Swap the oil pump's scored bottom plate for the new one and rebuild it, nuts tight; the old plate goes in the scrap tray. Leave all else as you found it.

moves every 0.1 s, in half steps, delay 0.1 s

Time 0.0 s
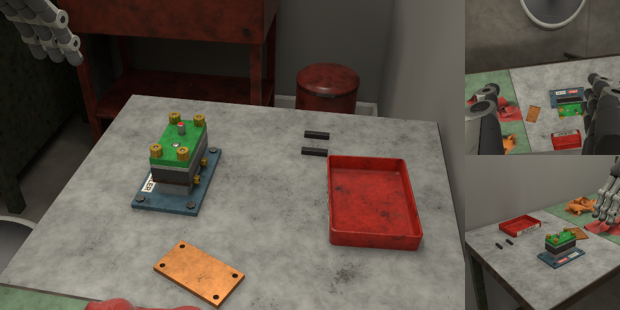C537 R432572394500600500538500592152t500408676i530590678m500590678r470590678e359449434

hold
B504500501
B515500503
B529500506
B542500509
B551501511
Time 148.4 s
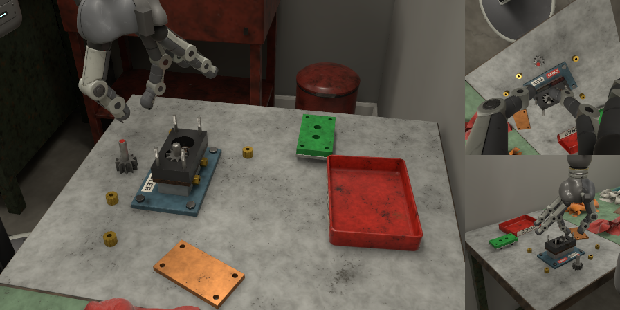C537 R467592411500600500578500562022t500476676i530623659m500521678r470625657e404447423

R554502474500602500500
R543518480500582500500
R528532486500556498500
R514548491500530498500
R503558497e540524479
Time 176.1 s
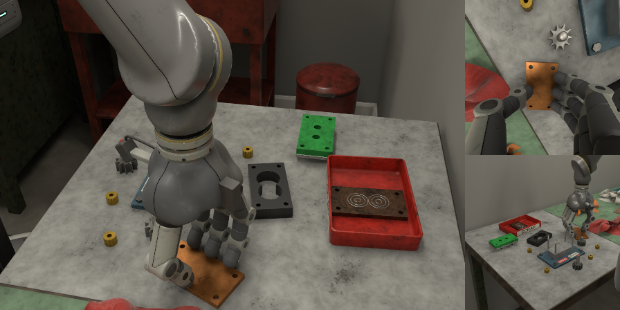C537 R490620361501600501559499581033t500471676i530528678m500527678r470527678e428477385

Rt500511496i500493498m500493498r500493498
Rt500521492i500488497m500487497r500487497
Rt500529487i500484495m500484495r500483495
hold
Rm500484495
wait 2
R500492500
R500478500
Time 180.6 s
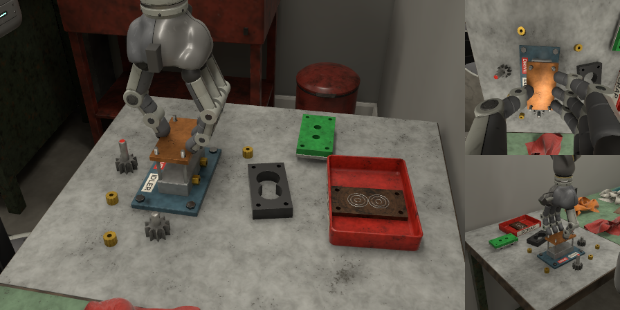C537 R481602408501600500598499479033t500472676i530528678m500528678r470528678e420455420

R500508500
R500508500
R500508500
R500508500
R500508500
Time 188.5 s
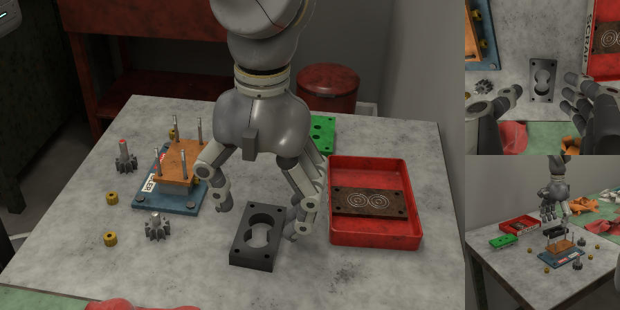C537 R510611375500600500597500474072t500451676i530546678m500547678r470546678e440477401

R500522500
R500542498
R500544500
R502536502
R500526502
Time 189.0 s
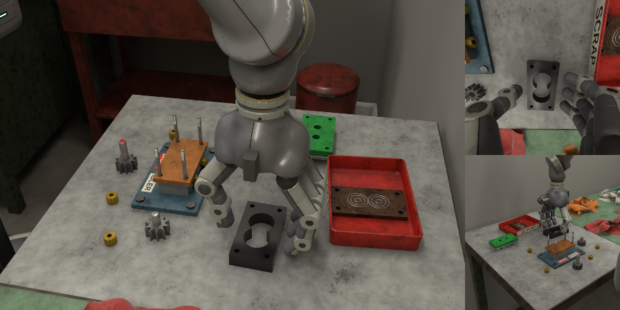C537 R510619375499600500597501474072t500451676i530546678m500547678r470546678e443482400

R500516500
R500508500
hold
hold
Rt500505500i500495500m500495500r500495500
hold
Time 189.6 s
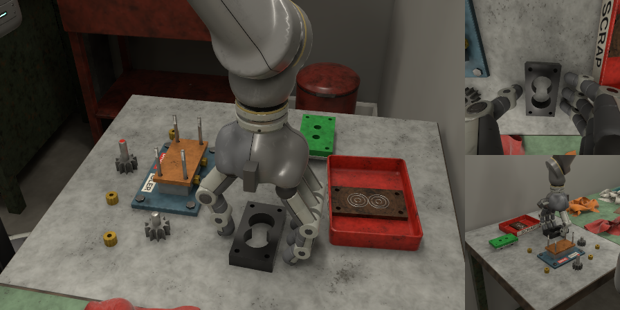C537 R510622375500600500597500474072t500451676i530546678m500547678r470547678e444483400

Rt500505500m500495500r500495500
Rt500505500i500495500m500495500r500495500
Rt500505500i500495500m500495500r500495500
Rt500505500i500495500m500495500r500495500
Rt500499500i500495500m500495500r500495500
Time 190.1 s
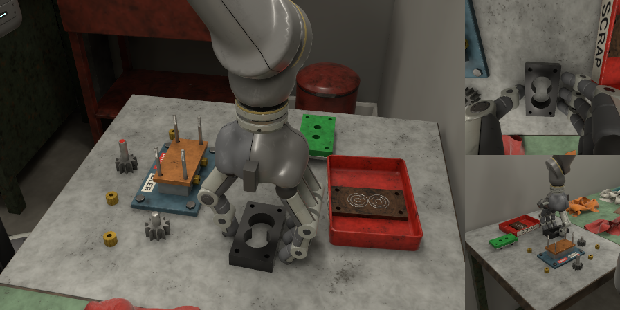C537 R510622375500600500597500474060t500457676i530541678m500540678r470540678e444483400

Rt500499500i500495500m500495500r500495500
Ri500495500m500495500r500495500
Ri500495500m500500501r500501500
Rt500506499i500498499m500498499r500498499
Rt500519496i500493498m500492498r500492498
Rt500529492i500487497m500485497r500485497
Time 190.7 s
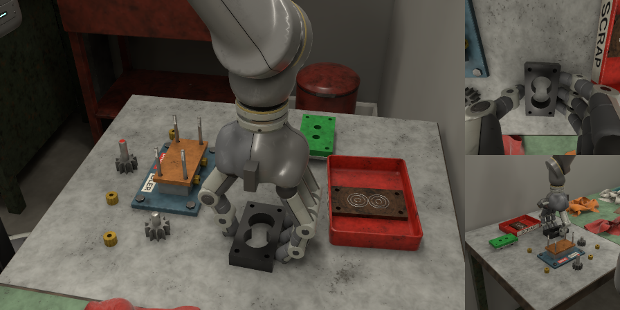C537 R510622375500600500597500474055t500458676i530536678m500536678r470536678e444483400

Rt500531490i500484496m500484496r500484496
Ri500483496m500482496r500482496
Rt500530491
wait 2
R500488500
R498474500
R498450502
R492430508
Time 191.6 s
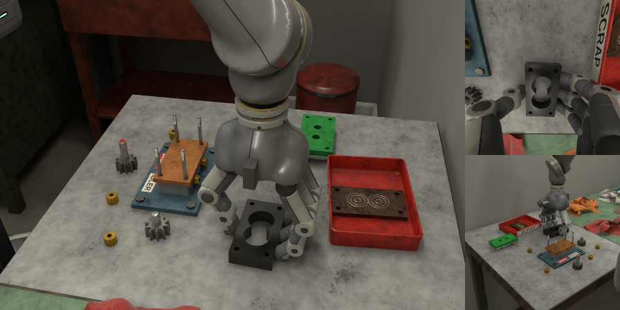C537 R510620375500600500597500474052t500460675i530535678m500535678r470535678e443482400

R481412523
R468408538
R455418555500498500500
R445432566
R437448574500498502500
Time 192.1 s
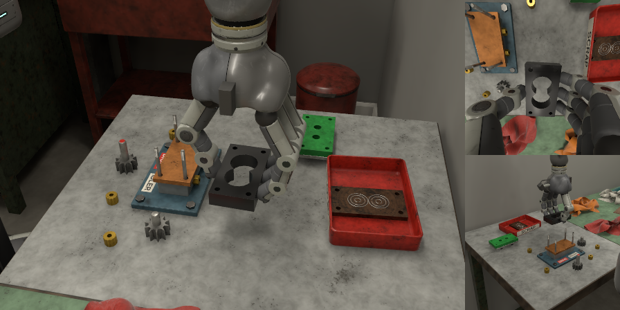C537 R501597385501600500597499475052t500460675i530535678m500535678r470535678e427462411

R433464577500496502500
R433482577
R440496571500498502500
R455514555502498502500
R471526535502498502500
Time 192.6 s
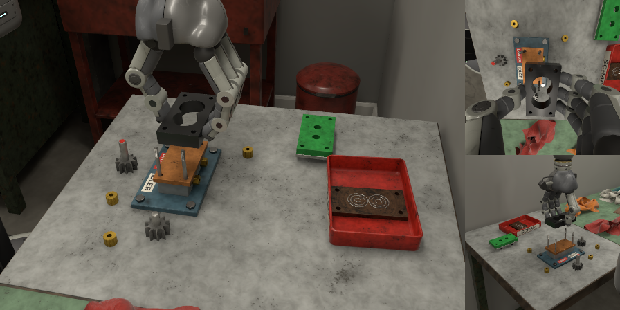C537 R485591404501600499597499477052t500460675i530535678m500535678r470535678e416452420

R485524516
R495512503
R500502500500500500500
hold
hold
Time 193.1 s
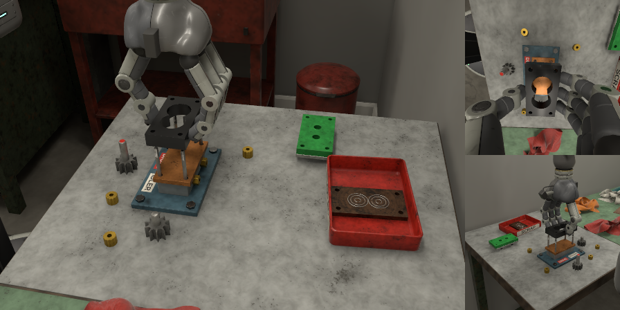C537 R481596408500600500598500478052t500460675i530535678m500535678r470535678e417453421

hold
R500498498
R500502498
R500506500500498498500
R500506500
R498506500
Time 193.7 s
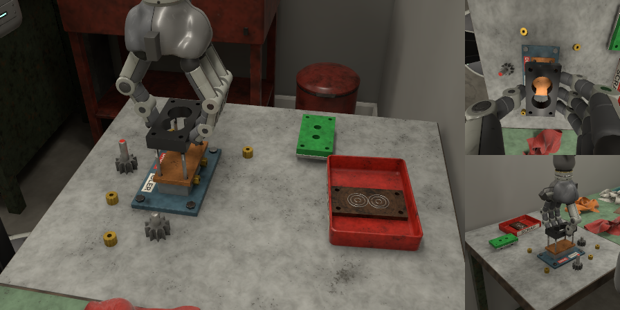C537 R481598408501600500598499479052t500460675i530535678m500535678r470535678e418453421

R498508500
R500508500
R500506500
R500506500
R498506500
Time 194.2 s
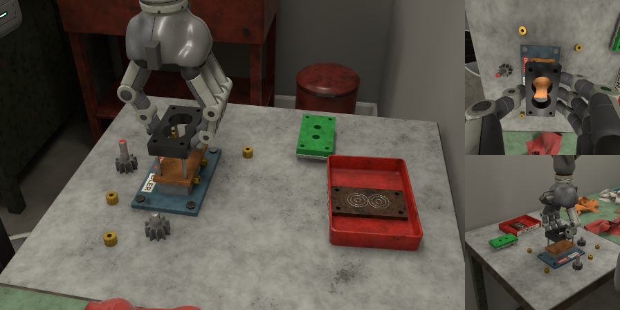C537 R481601408501600500598499479052t500460675i530535678m500535678r470535678e419454420

R500504500
R500502500
R500502500
R500502500
R500504500
